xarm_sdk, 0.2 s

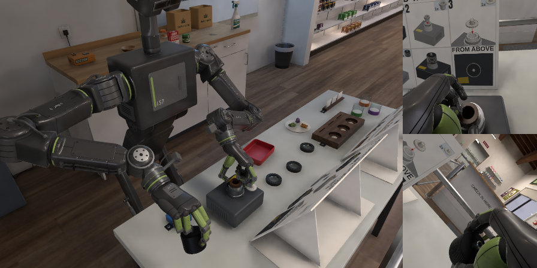R 541 -298 168, 44 -13 -89, 89 18 42, 46, tips 15 16 124, 24 75 125, 7 77 126, -10 43 56, -22 42 51. L 459 -47 102, 17 -47 -87, -94 -33 0, 29, tips 16 -17 107, 16 -77 107, 6 -44 74, -10 -40 66, -22 -39 59. Base. Camera 871 -567 734, -61 57 -55, 70 72 -3
right.set_servo_cartesian([541.2, -298.0, 168.0, 155.0, 11.1, 96.4])
right.set_gripper_position(403)
right.move_thumb(15.0, 15.7, 124.3)
right.move_index(24.4, 75.2, 125.4)
right.move_middle(6.6, 77.3, 126.1)
right.move_ring(-10.1, 42.8, 55.7)
right.move_little(-21.9, 41.9, 50.9)
left.set_servo_cartesian([459.3, -47.5, 102.2, -179.8, -29.9, -70.5])
left.set_gripper_position(256)
left.move_thumb(15.9, -16.7, 106.6)
left.move_index(16.3, -77.3, 107.5)
left.move_middle(6.2, -43.8, 74.2)
left.move_ring(-9.6, -39.9, 65.7)
left.move_little(-21.5, -39.1, 59.0)
base.move(0.0, 0.0, 0.0)

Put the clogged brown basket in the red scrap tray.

right.set_servo_cartesian([541.1, -297.7, 168.2, 155.0, 11.1, 96.4])
right.set_gripper_position(270)
right.move_thumb(16.5, 44.6, 117.4)
right.move_index(23.1, 63.2, 123.4)
right.move_middle(6.0, 61.0, 121.8)
right.move_ring(-10.2, 42.6, 55.8)
right.move_little(-21.5, 41.9, 50.9)
left.set_servo_cartesian([459.3, -47.3, 102.3, -179.9, -30.0, -70.6])
left.set_gripper_position(195)
left.move_thumb(16.9, -21.7, 106.6)
left.move_index(17.3, -72.3, 107.5)
left.move_middle(6.3, -43.8, 74.3)
left.move_ring(-9.6, -40.0, 65.8)
left.move_little(-21.4, -39.1, 59.0)
base.move(0.1, -0.1, 0.0)
